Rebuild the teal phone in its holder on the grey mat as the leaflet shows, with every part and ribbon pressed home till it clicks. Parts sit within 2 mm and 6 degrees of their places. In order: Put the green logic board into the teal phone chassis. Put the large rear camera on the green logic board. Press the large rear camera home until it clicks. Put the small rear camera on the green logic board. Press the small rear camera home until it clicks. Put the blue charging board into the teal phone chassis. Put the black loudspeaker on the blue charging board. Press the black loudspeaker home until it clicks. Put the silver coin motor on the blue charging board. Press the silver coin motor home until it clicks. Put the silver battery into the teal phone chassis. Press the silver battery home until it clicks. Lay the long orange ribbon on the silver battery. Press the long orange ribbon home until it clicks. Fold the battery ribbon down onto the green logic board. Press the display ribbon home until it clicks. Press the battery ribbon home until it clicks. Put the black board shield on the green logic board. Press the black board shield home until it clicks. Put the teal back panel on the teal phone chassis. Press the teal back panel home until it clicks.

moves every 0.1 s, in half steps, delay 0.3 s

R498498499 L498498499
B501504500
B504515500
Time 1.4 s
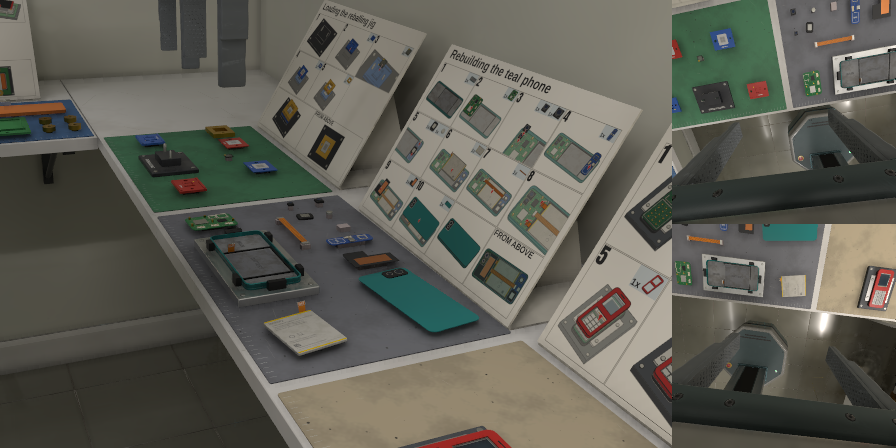C522 R471545456500600500538500407128e478492373 L446564562500600500538500407128e378509612

R498498501 B508530500
B511543500
B513552500
B515556500
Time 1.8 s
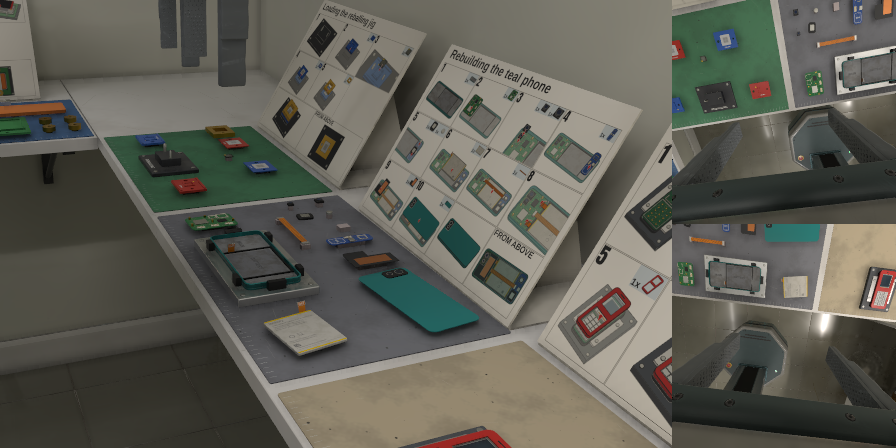C522 R471545459500600501538501407128e478492376 L445563565500600501538501407128e377509615

B515556500
B513552499
B511544499
B508532500
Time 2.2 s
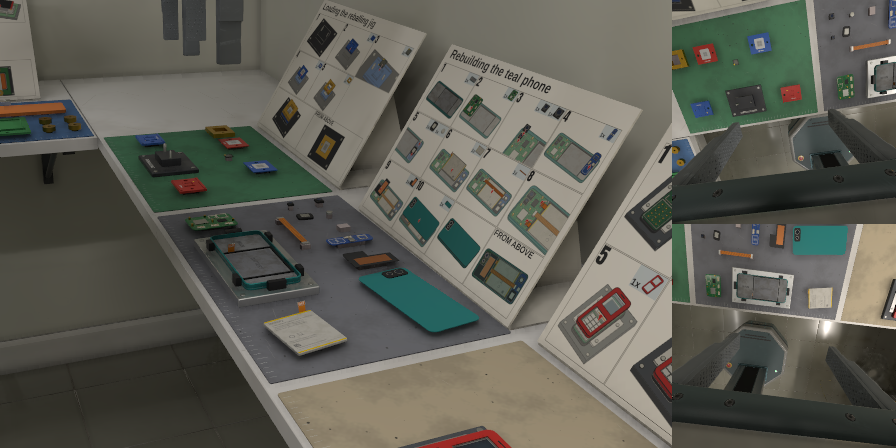C522 R467545484500600500538500408128e475492397 L442564590500600500538500408128e374509636

B504517501
hold
hold
hold
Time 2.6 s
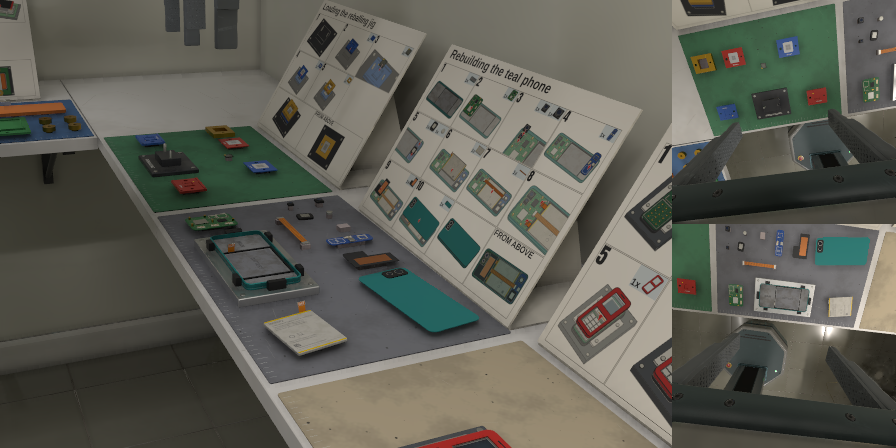C522 R465545502500600499538499407128e472492416 L439564608500600499538499407128e372509656

hold
hold
hold
hold
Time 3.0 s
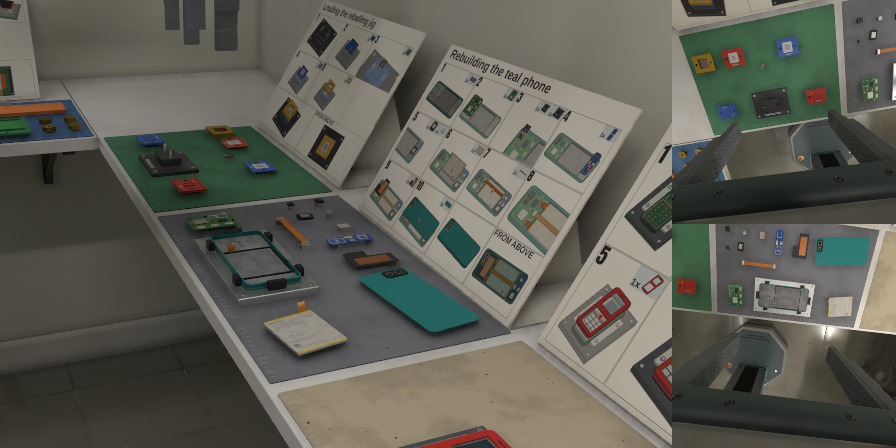C522 R465545500500600500538500407128e471492417 L440563606500600500538500407128e372509657

hold
hold
hold
hold
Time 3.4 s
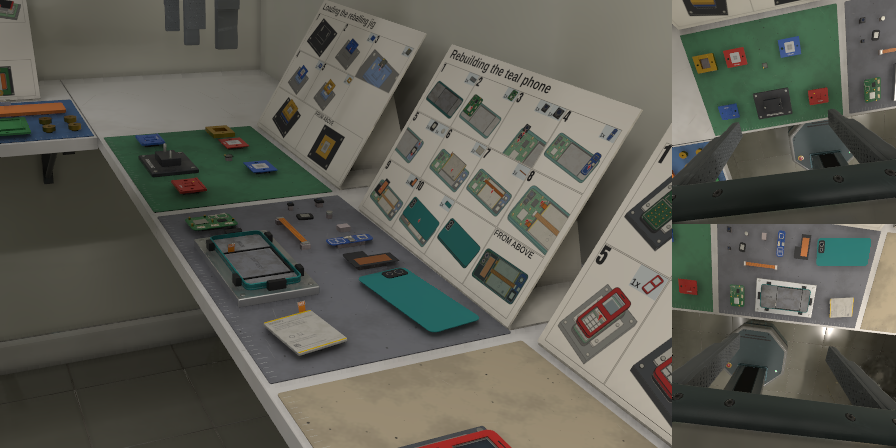C522 R465545501500600500538500407128e472492418 L439564607500600500538500407128e372509657

hold
R496516515500500500460
R493536533500498500460
R490564557500498500460
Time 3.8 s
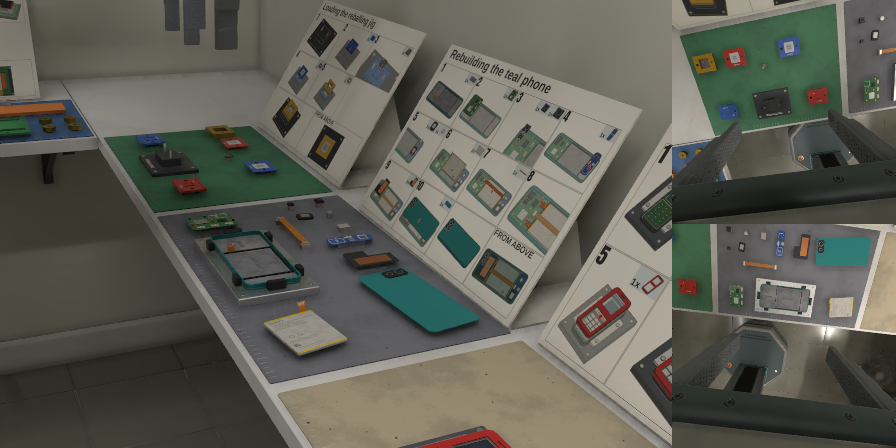C522 R465545501500600500538500407128e472492418 L439564607500600500538500407128e372509657

R489584576500496500460
R487600584500496500460e530548585
R485606587500496500464e527548589
R486610585502496499500
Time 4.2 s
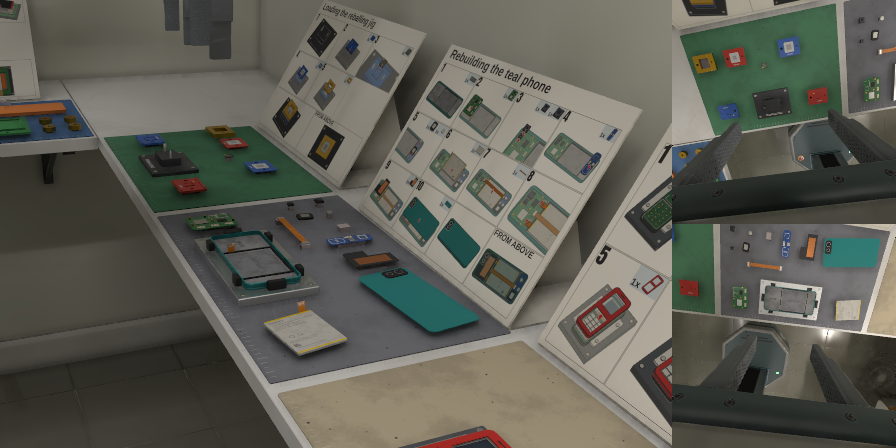C522 R464551507500600500539500408065e474494422 L439564607500600500538500407128e372509657

R487612584
R486616579502496499500
R486618577
R488622571
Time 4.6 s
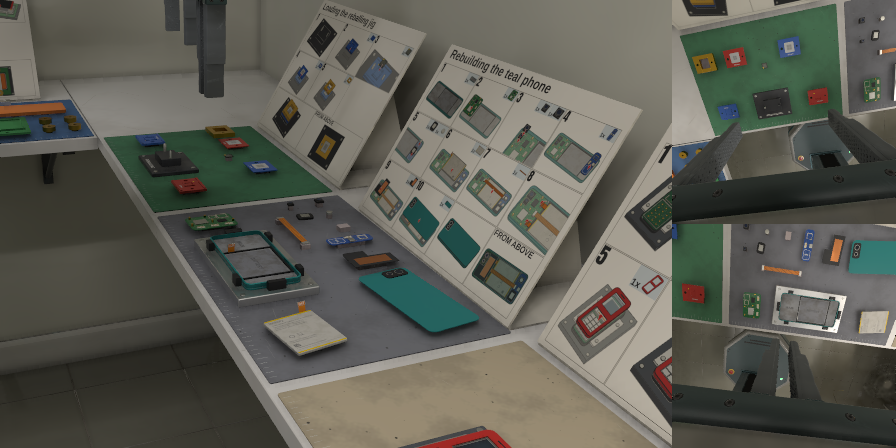C522 R463569521500600499541499409014e478501436 L439564607500600500538500407128e372509657

R489624568502498499500
R491628560e500576566
R492626552502496499500e496578559
R493616540e494570550
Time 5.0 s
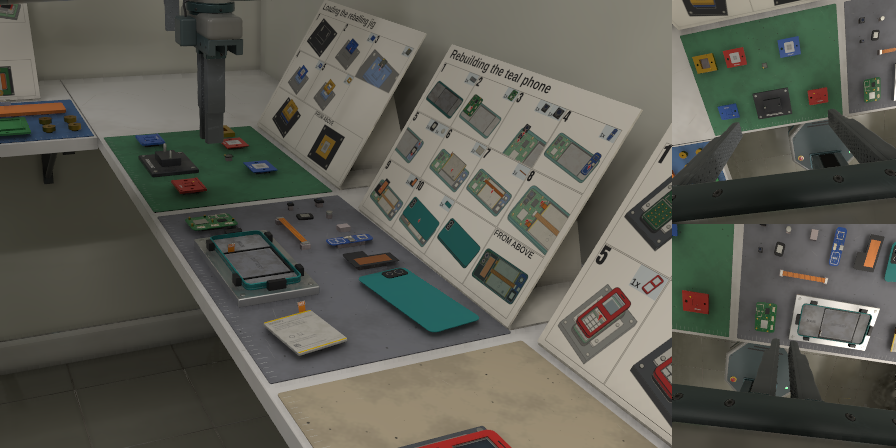C522 R461588534499600499542500409014e480513450 L439564607500600500538500407128e372509657

R494602527e493564538
R498578516e495554519
R498554508
R499528502
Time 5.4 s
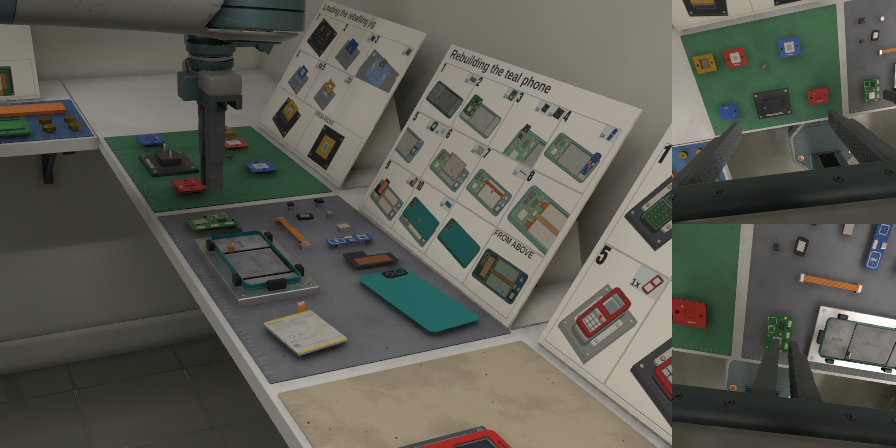C522 R460608542500600499543500410014e480525460 L439564607500600500538500407128e372508657

R499514498
hold
hold
hold
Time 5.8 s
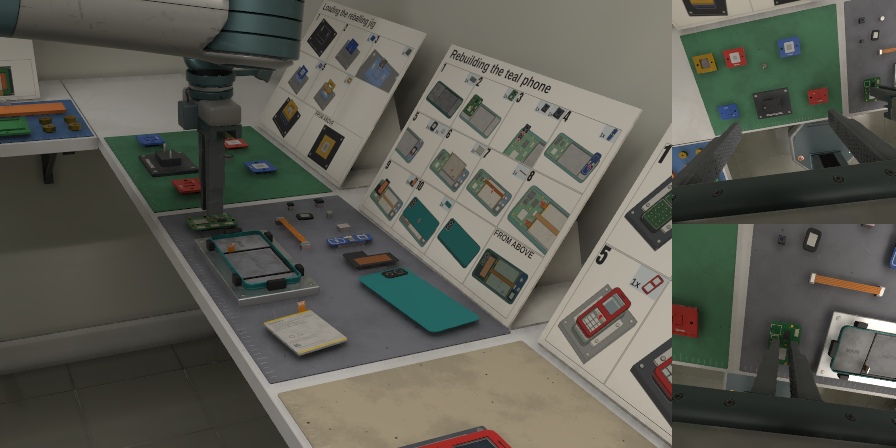C522 R459617544500600500544500410014e479532463 L439564607500600500538500407128e372509657

hold
hold
hold
R497496495
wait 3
R499506498
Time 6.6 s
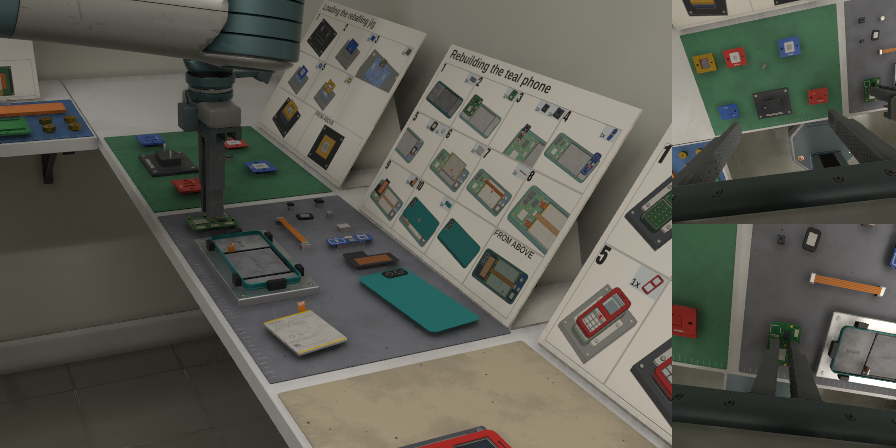C522 R459618544500600500544500410014e479532463 L439564607500600500538500407128e372509657

R501512498
R499516496
R499514498
R499512498
R499508498
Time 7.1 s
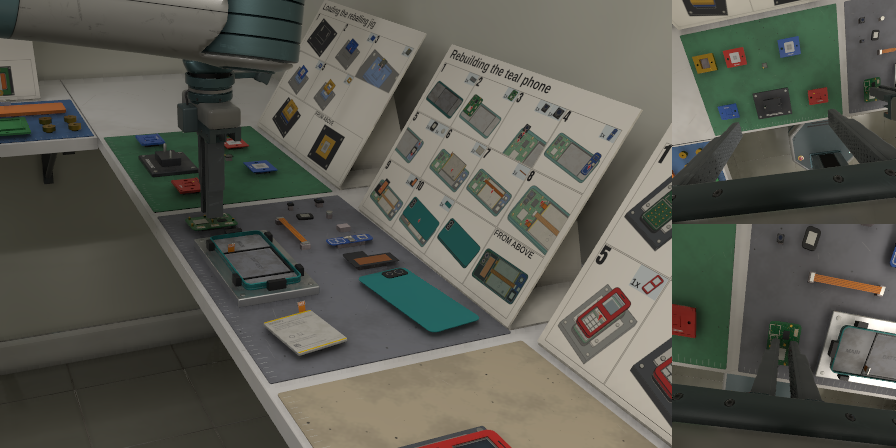C522 R459618544500600500544500410014e479533463 L439564607500600500538500407128e372509657

hold
hold
R499500498500500500497
hold
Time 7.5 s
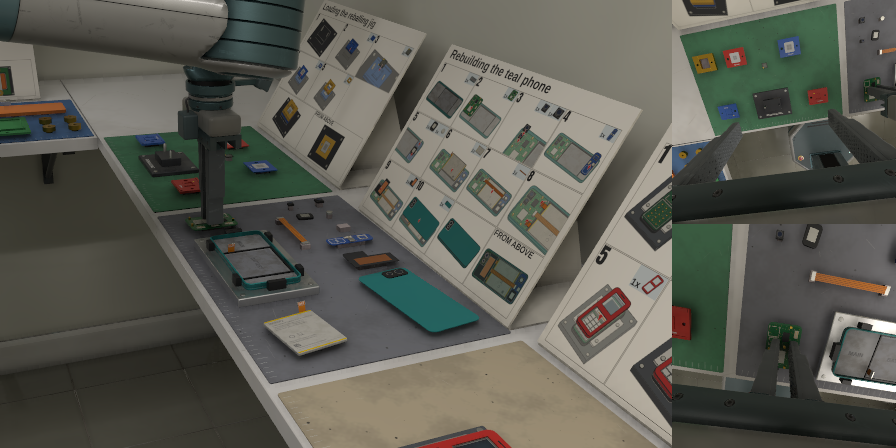C522 R459621543500600500544500410014e479534463 L439564607500600500538500407128e372509657

R499500498500500500497
R501500498500500500497
hold
R501500498500500500497
